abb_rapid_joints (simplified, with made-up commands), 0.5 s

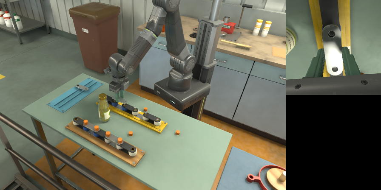R joints -1 33 99 0 48 73, 491 -59 943, 0 0 -100, -95 -30 0, 30. Torso joints 478. Base. Camera 1015 736 1689, -52 -60 -61, -77 64 3
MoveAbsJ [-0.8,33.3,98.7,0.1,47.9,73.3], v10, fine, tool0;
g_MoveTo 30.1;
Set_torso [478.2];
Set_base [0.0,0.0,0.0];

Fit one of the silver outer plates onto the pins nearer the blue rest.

MoveAbsJ [-0.8,35.5,99.4,0.1,45.0,73.3], v40, fine, tool0;
g_MoveTo 0.4;
Set_base [-0.1,0.1,0.0];
